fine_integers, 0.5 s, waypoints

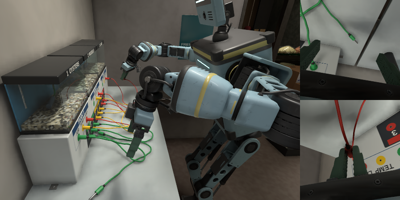R 564 -328 158, 42 -26 -87, 51 86 -1, 12. L 494 406 199, 33 1 -94, -1 100 1, 110. Base. Camera 478 856 545, -8 -90 -42, -100 7 3
56386,-32812,15847,6964,25504,-1937,1204,49351,40572,19854,-133,28020,126,10967,0,0,0

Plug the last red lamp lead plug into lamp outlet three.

62709,-26363,7982,858,26291,-362,47,49370,40555,19846,-133,28024,126,10967,19,1,2
